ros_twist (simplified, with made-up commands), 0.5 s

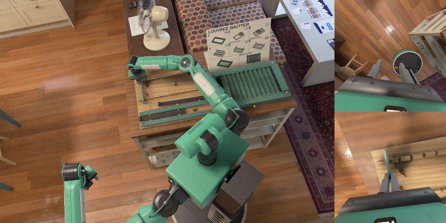R 787 -221 56, -1 0 -100, -62 -79 1, 6. L 425 421 268, 0 0 -100, -1 -100 0, 52. Base. Camera -121 289 1504, 38 -28 -88, -73 -67 -10

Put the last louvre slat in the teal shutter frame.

right_twist: {linear: {x: -0.088, y: -0.073, z: 0.132}, angular: {x: 0.08, y: -0.08, z: 0.00}}
right_gripper: {position: 0.000}
left_twist: {linear: {x: 0.000, y: 0.001, z: 0.000}, angular: {x: 0.00, y: 0.00, z: 0.00}}
left_gripper: {position: 0.052}
cmd_vel: {linear: {x: 0.000, y: 0.000}, angular: {z: 0.000}}
